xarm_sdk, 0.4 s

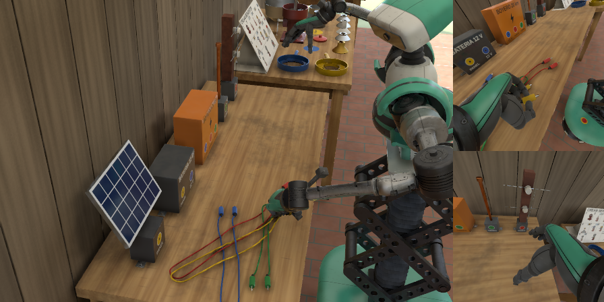R 425 -403 1083, 19 39 -90, 91 -42 0, 96, tips 15 -12 123, 21 106 124, 4 106 125, -13 107 122, -28 104 102. L 344 353 861, -26 -31 -91, -77 64 1, 2, tips 17 -34 105, 18 -58 108, 6 -45 63, -10 -43 56, -22 -42 51. Base. Camera 278 1527 1807, 18 -83 -53, -98 -22 0
right.set_servo_cartesian([424.8, -402.6, 1083.1, 179.7, -25.7, 65.1])
right.set_gripper_position(850)
right.move_thumb(14.9, -12.0, 123.1)
right.move_index(21.1, 105.6, 124.2)
right.move_middle(4.0, 106.3, 125.3)
right.move_ring(-12.5, 106.7, 121.6)
right.move_little(-28.2, 104.4, 102.2)
left.set_servo_cartesian([344.2, 353.1, 861.0, 179.6, -23.9, -129.6])
left.set_gripper_position(18)
left.move_thumb(17.4, -34.4, 105.3)
left.move_index(18.3, -58.1, 107.7)
left.move_middle(6.4, -44.6, 63.2)
left.move_ring(-10.4, -42.6, 56.0)
left.move_little(-21.8, -41.6, 51.1)
base.move(0.0, 0.0, 0.0)

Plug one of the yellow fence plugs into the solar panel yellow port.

left.set_servo_cartesian([355.3, 361.1, 865.3, 178.9, -24.4, -123.6])
left.set_gripper_position(2)
left.move_thumb(18.5, -44.6, 100.0)
left.move_index(20.3, -46.2, 101.4)
left.move_middle(6.4, -44.6, 63.1)
left.move_ring(-10.7, -42.8, 55.6)
left.move_little(-21.1, -40.8, 51.8)
base.move(0.1, 0.0, 0.0)
